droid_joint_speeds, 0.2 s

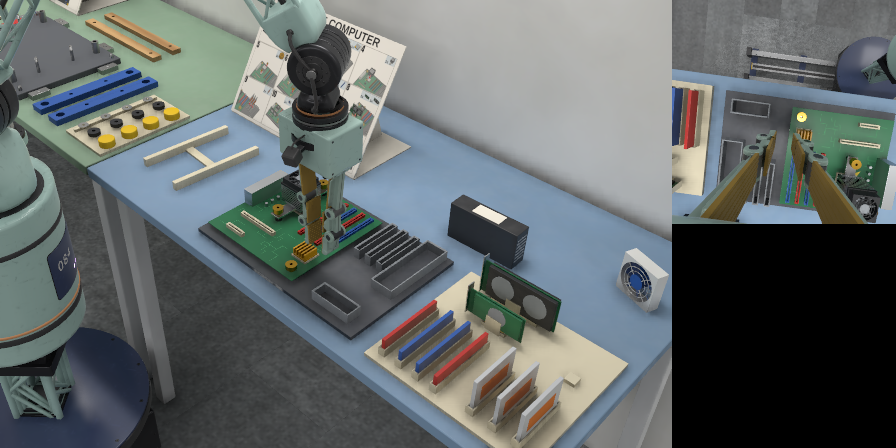R joints 12 30 118 0 32 -57, 669 -132 878, 0 0 -100, -72 70 0, 31. Torso joints 20. Base. Camera 700 -1223 1744, 0 79 -61, 100 1 1

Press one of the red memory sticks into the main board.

[0.18, 0.21, -0.45, 0.00, 0.25, -0.19, 0.90, 0.000, 0.000, 0.000, 0.00]
